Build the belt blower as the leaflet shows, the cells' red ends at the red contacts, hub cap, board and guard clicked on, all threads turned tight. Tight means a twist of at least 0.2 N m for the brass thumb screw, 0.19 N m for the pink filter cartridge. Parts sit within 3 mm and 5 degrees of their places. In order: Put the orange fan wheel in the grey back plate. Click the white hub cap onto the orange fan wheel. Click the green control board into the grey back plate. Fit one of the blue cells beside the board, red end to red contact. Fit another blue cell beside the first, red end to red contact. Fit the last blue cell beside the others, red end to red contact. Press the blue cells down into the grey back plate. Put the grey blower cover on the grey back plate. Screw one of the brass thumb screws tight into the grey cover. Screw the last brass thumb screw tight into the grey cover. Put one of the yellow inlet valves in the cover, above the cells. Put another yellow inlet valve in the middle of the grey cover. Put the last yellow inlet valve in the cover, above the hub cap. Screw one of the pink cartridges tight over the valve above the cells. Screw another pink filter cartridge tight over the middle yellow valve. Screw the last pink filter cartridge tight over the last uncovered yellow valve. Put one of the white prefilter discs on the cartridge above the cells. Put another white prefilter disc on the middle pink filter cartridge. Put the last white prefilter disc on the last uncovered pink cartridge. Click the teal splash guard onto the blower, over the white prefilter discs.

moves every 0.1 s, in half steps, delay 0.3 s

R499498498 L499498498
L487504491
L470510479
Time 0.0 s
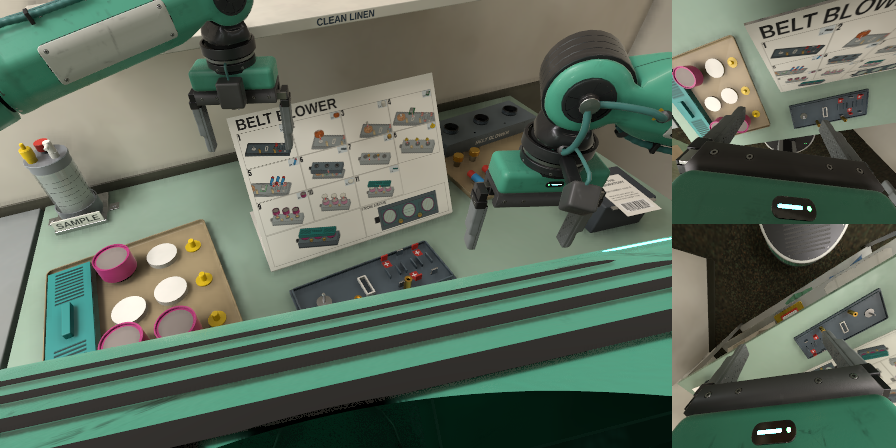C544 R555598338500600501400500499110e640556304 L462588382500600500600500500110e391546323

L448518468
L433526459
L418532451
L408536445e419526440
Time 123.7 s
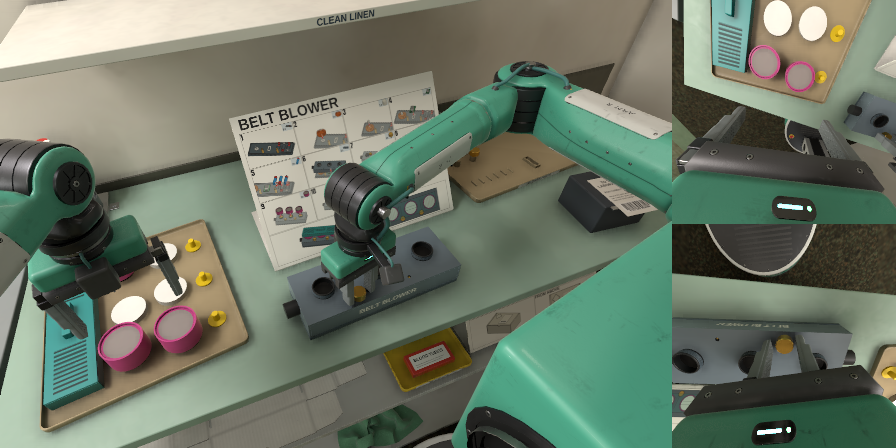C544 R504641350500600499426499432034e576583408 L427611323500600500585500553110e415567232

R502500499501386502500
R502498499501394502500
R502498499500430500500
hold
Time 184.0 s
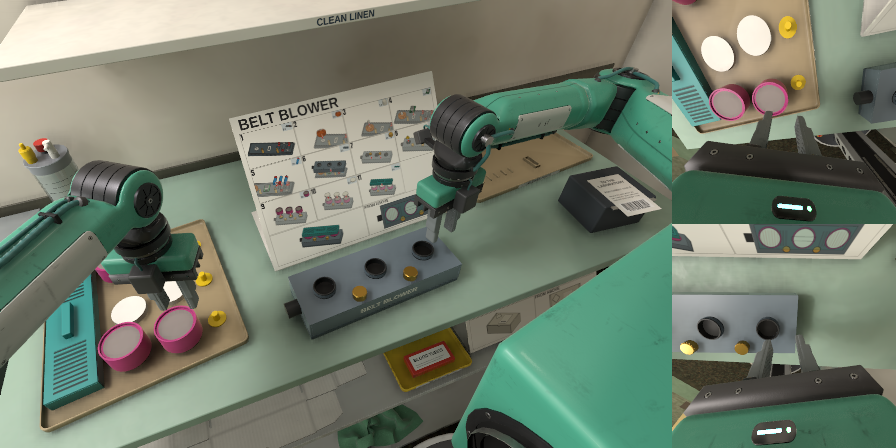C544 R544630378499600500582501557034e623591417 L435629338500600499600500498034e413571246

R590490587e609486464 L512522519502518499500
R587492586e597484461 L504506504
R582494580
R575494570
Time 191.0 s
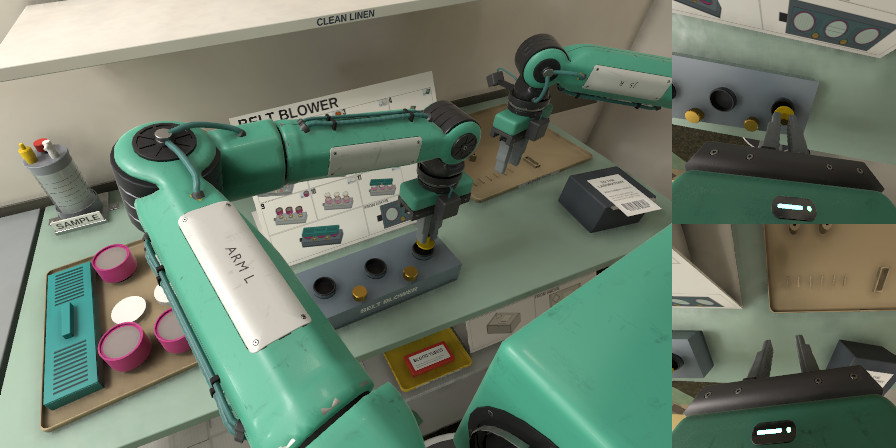C544 R583627418500600500582500557034e673586401 L535633374500600500591500540011e454564332

L496508497
L499508498
L499508498
L499508498
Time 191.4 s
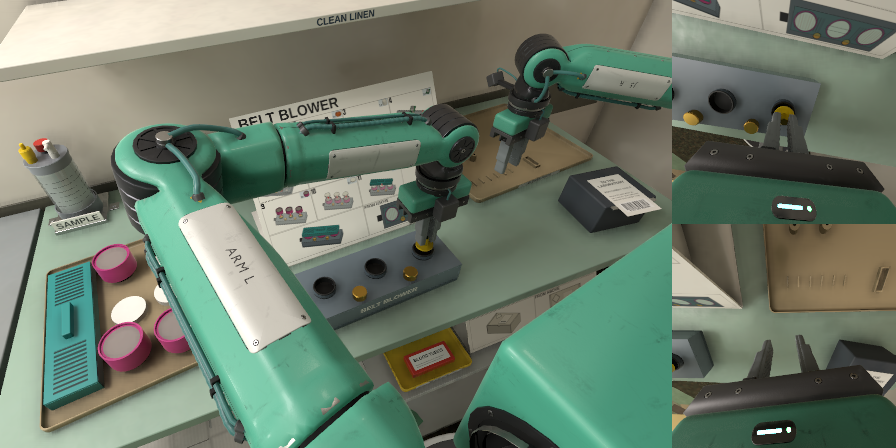C544 R584627418500600500582500557034e673586401 L534635374499600500591501540011e454564332

L498510496
L498510496
L501510497
L501508497
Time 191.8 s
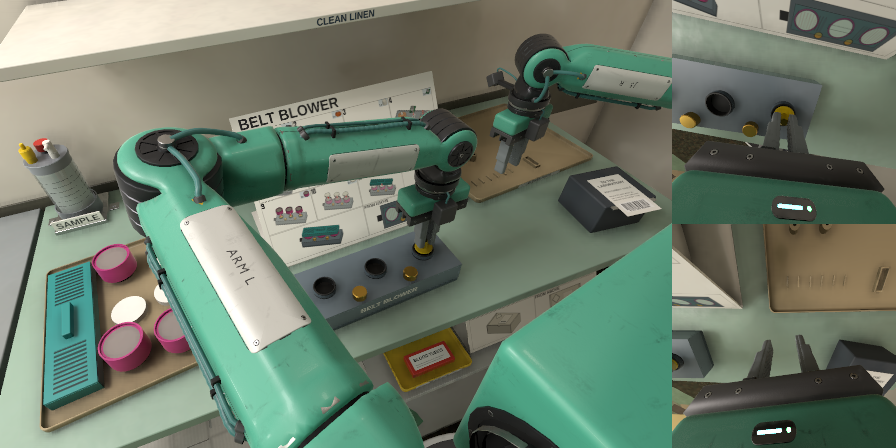C544 R583627418500600500582500557034e673586401 L534637374500600500591500540011e454566332

L499506498
hold
hold
L498498496500498500509
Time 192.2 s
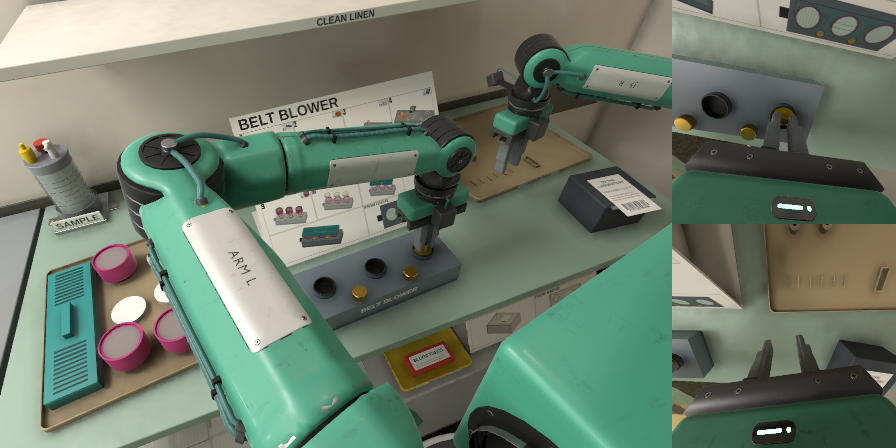C544 R583627418500600500582500557034e673586401 L534639374500600500591500540011e454567332

hold
hold
L501498497
hold
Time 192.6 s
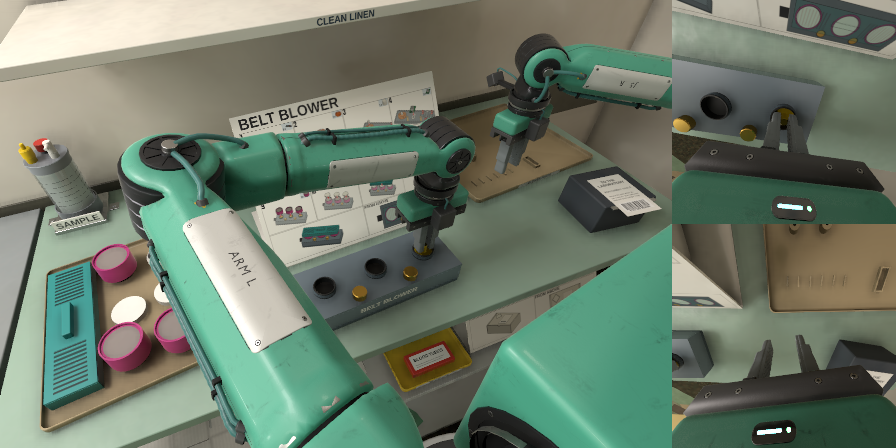C544 R584627418500600500582500557034e673586401 L534639374500600500591500540011e454567332

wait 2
L487478497502502499504
L473460495
L444456494
L415462495e443482448
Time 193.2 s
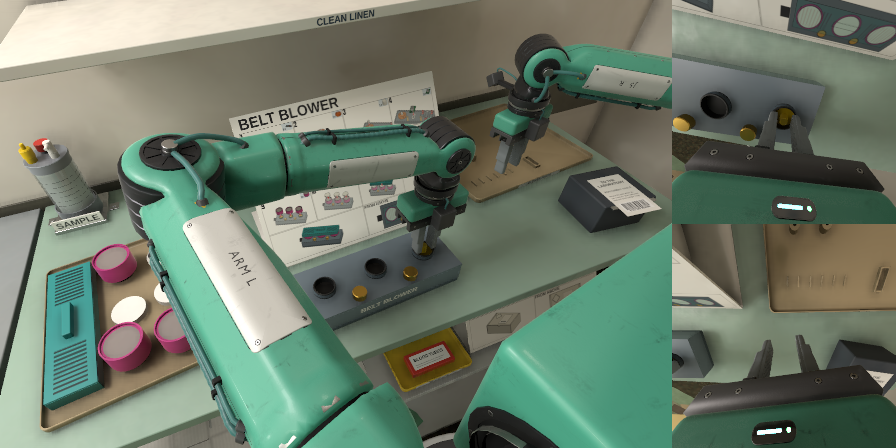C544 R583627418500600500582500557034e673586401 L534639374500600500591500541020e454567332

L390470494e432486433
L376474492e430494425
L371480492e432502422
L372484494e439504421
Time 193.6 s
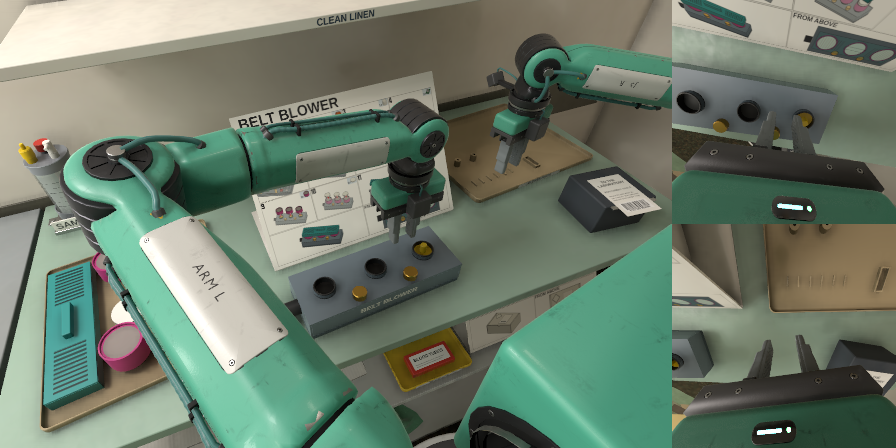C544 R583627418500600500582500557034e673586401 L520631374500600501591500540024e446563325

L369486493e446504422
L369490493500500500500e450508422
L370496495e458514429
L369502493e465514435
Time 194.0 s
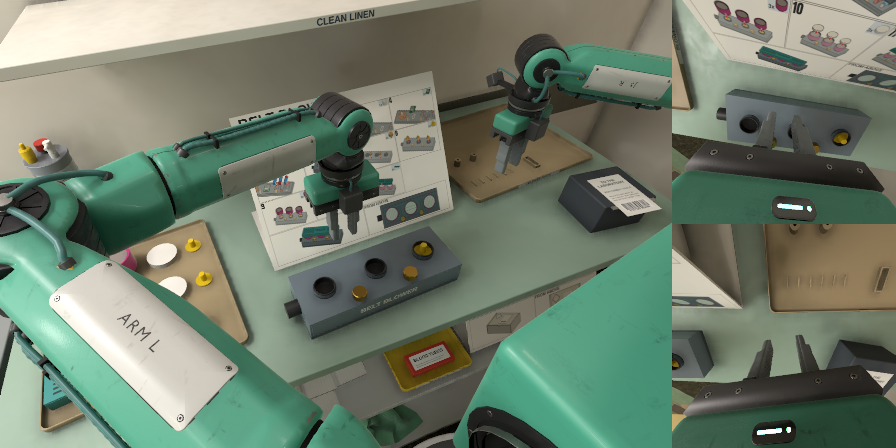C544 R583627418500600500582500557034e673586401 L493627372500600501591500540024e431563308

L371506492e470516439
L372510494500500500500e476516447
L370518495e481518452
L377528494e484520459
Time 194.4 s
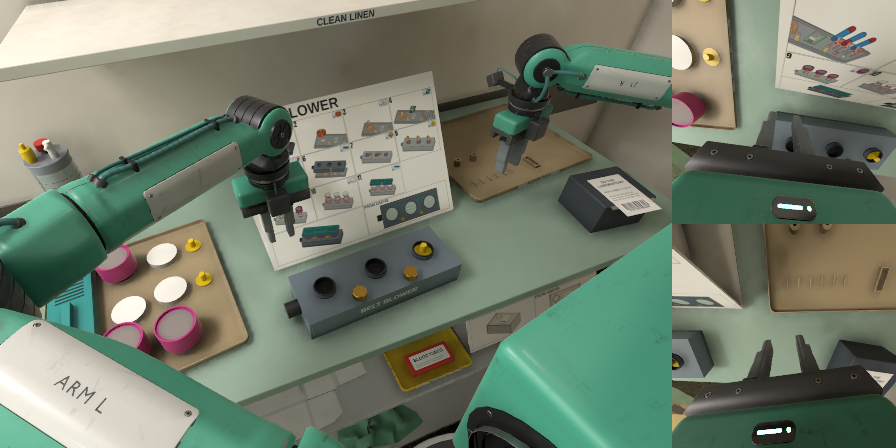C544 R583627418500600500582500557034e673586401 L466627371501600501592499540024e422565292

L390540494
L408550494
L438558497
L466554499
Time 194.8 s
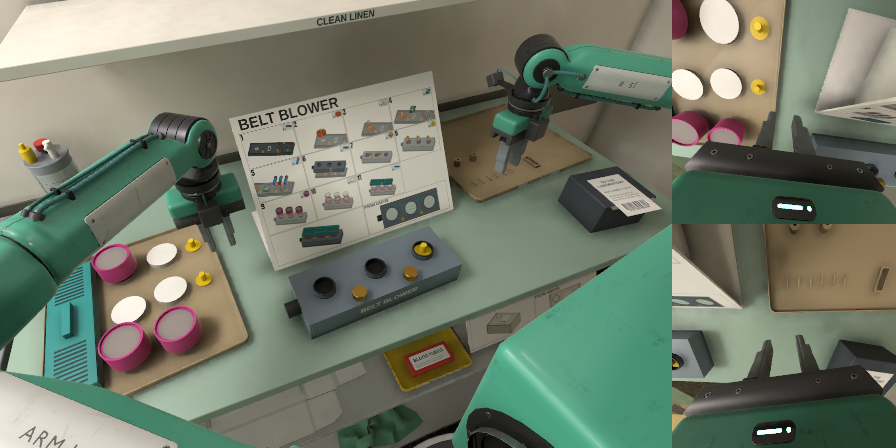C544 R583626418500600500582500557034e673587401 L440632370501600500592499540024e417568280

L487534497
L496510497
hold
hold
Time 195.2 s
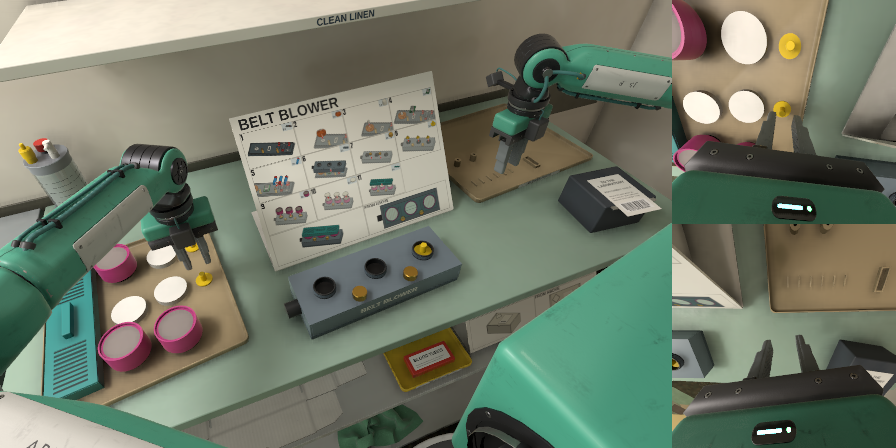C544 R583627417500600500582500557034e673586401 L428643369501600500592499540024e416575278

hold
L502498499
L503498501
L504498500
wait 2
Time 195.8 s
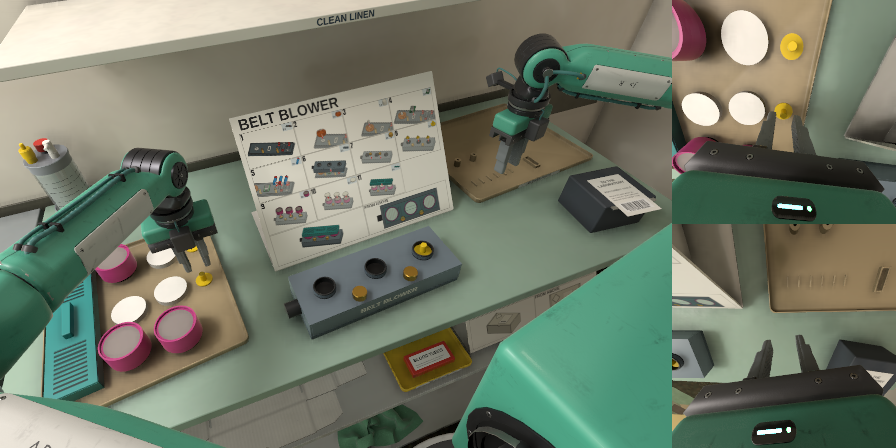C544 R583627418500600500582500557034e673586401 L428644369500600500592500540024e416575278

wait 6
L499498498
hold
hold
L501498497
hold
L500500496
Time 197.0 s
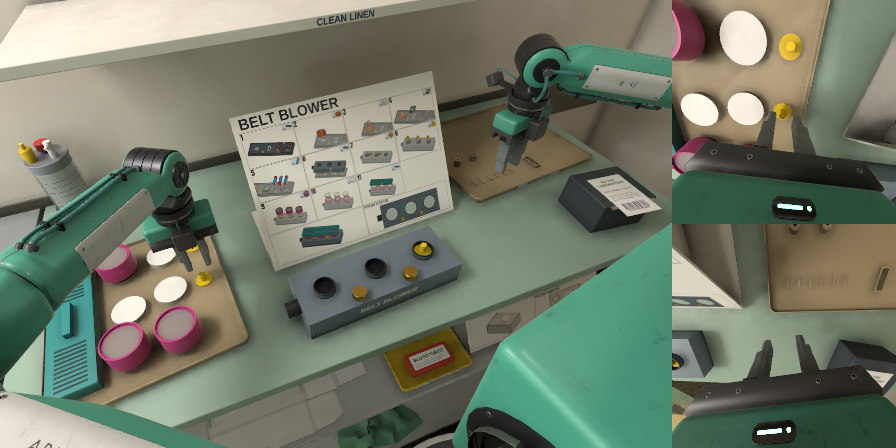C544 R583626418500600500582500557034e673586401 L428644369500600500592500540024e416575278

L501512493
L502526490
L501530493
L500526496e502506508
L501516497
hold
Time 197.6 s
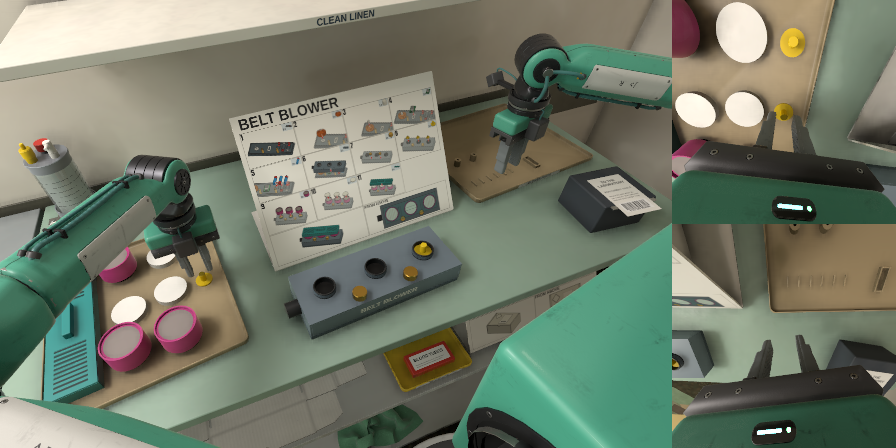C544 R583626417500600500582500557034e673586401 L428648368500600500592500540024e415577277

hold
hold
L501498497500500500485
hold
hold
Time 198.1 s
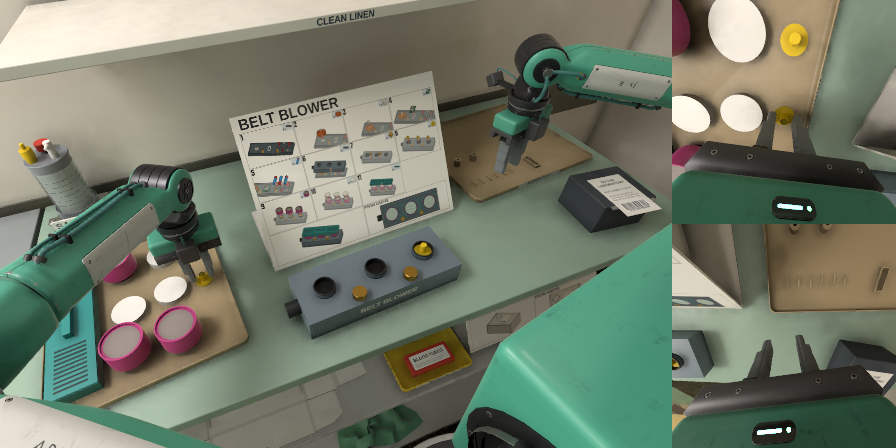C544 R583626417500600500582500557034e673586401 L428651368500600500592500540024e415577277

hold
L504484498
L508460498
L527442496
L557438494
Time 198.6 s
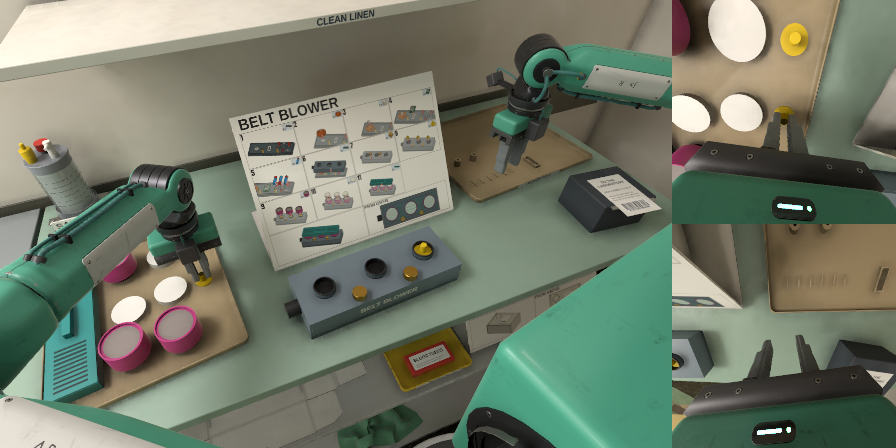C544 R583627418500600500582500557034e673586401 L428651368500600500592500540010e415577277

L588444492
L612456492e511476530
L624468490e514474538
L631476489
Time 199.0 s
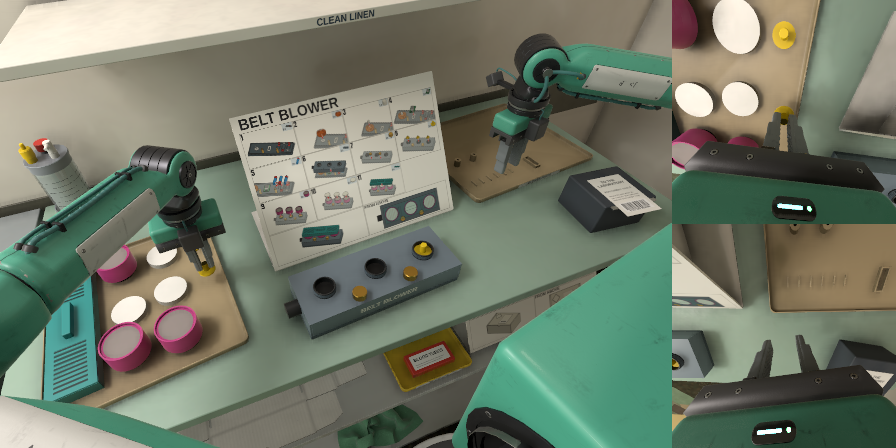C544 R583626417500600500582500557034e673586401 L434641367500600500591500540010e415574277

L631482489
L633486490
L633492490500498500500e534486573
L631496489e540484576
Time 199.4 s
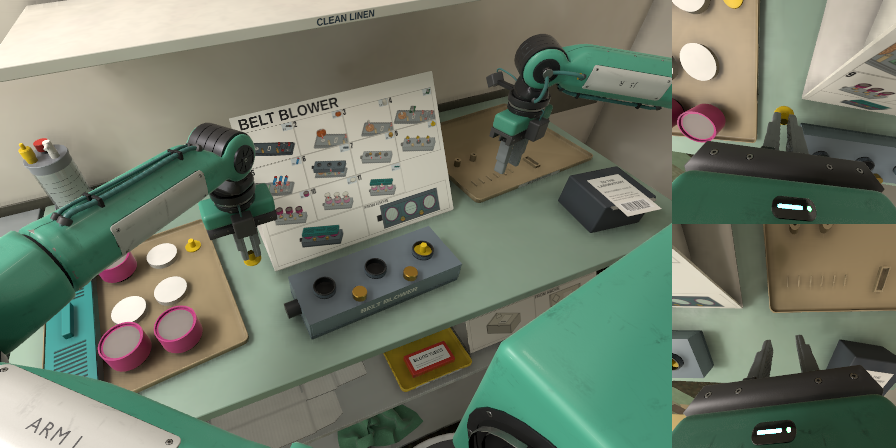C544 R583627417500600500582500557034e673586401 L455634367500600501592500540010e418569283

L624500490e542492575
L616502492e546498575
L601506493e544500567
L581512493e538502555
